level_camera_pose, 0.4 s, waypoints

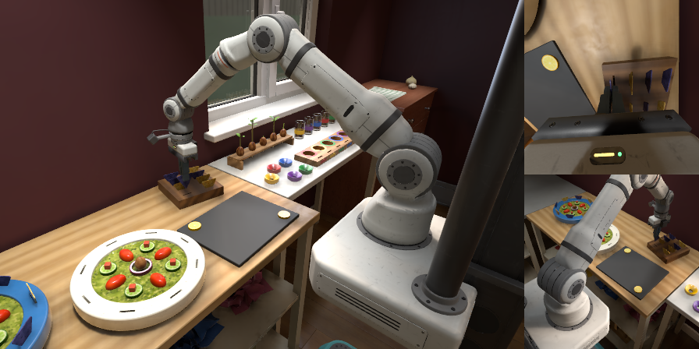R -235 501 957, 0 100 -1, -62 1 79, 2. Base. Camera 1406, 1 45 89, 100 -3 0
R441625489500600499438501579002 B500500500

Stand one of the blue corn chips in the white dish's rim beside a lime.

R439619450500600499453501588006
